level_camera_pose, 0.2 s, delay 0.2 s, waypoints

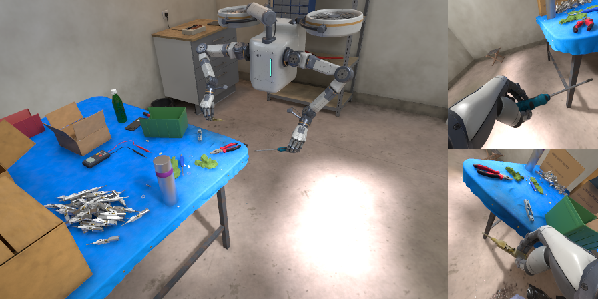R -151 879 1646, 7 100 -4, -45 0 -89, 14, tips 15 31 124, 24 61 125, 6 61 125, -10 42 56, -22 42 51. L 290 958 1373, -37 93 -2, 30 14 94, 21, tips 15 -27 124, 21 -63 125, 4 -63 125, -13 -60 122, -27 -60 109. Camera 1658, -4 56 82, 100 8 0
R462720662507600496455500411014t500500500i500500500m500500500r500500500l500500500 L572739593463593498530514594021t500500500i500500500m500500500r500500500l500500500

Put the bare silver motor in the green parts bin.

R460710655507600496455500411001t501511497i499494498m500495498r501500501l501499501 L570728592455589503534514593007t503476492i499516494m500505499r500502499
